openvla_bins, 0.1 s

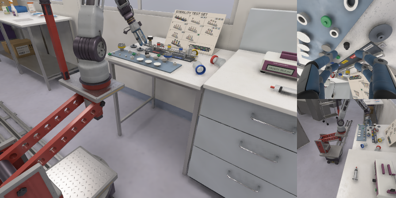R -38 -414 1292, 50 79 35, 4 -42 91, 42, tips 19 -29 147, 18 29 146, -18 29 147, -18 -29 146. Base. Camera 1316, 0 -83 -55

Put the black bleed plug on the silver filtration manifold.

131 134 131 128 127 127 72 128 129 128 128 127 128 128 126 128 128 129 128 128 128 128
